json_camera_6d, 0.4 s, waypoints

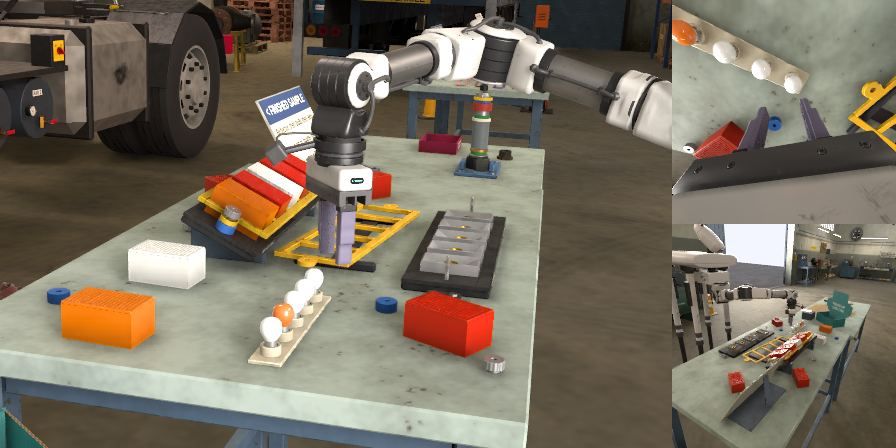R -1 35 1238, -4 97 25, -42 -24 87, 44. Base. Camera 427, 4 -97 -25
{"arm": {"position": [-0.001, 0.035, 1.238], "rotation": [-0.906, 0.067, -0.417, -0.420, -0.242, 0.875], "gripper": 0.044}, "base": [0.000, 0.000, 0.000]}

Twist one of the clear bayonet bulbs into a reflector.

{"arm": {"position": [-0.038, 0.039, 1.199], "rotation": [-0.848, 0.094, -0.522, -0.529, -0.232, 0.816], "gripper": 0.044}, "base": [0.000, 0.000, 0.000]}
